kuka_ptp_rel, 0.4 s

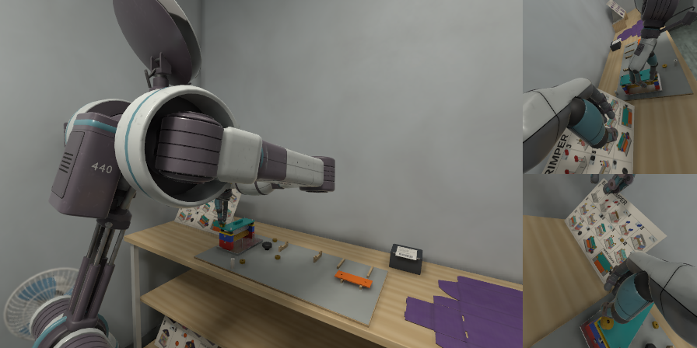R joints 98 5 -99 102 -136 64 -113, 551 316 141, -1 0 -100, 74 68 -1, 26, tips 23 37 152, 34 83 155, 9 83 154. L joints 91 91 -75 98 118 -62 -50, 574 566 285, 0 0 -100, -64 77 0, 20, tips 21 -38 153, 30 -79 155, 6 -78 154. Torso joints 512. Camera -243 -659 550, 73 67 -14, 68 -73 4

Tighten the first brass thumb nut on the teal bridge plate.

R: PTP_REL {A1 0.35, A2 3.15, A3 -0.27, A4 2.13, A5 0.10, A6 -0.79, A7 -0.73}
R: GRIP(29.4)
R: SET_thumb({thumb_x -0.4, thumb_y -4.1, thumb_z 1.2})
L: PTP_REL {A1 -0.06, A2 0.07, A3 -0.07, A4 -0.20, A5 0.26, A6 0.02, A7 -0.36}
L: GRIP(20.7)
